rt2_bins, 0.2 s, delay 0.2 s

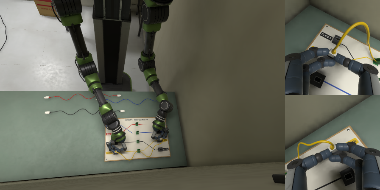R 733 37 41, 71 -9 -70, -34 -91 -24, 0, tips 0 -10 129, 12 15 131, -12 -1 126. L 668 328 54, 69 20 -69, 38 -92 12, 1, tips 0 11 130, 12 -15 131, -12 0 127. Base. Camera 844 -7 1162, -41 19 -89, 7 98 18

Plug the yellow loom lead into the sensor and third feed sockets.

0 128 128 128 128 128 128 255 128 128 128 128 128 128 128 128 128 128 128 125 128 128 128 255 128 128 128 128 128 128 128 128 128 128 128 128
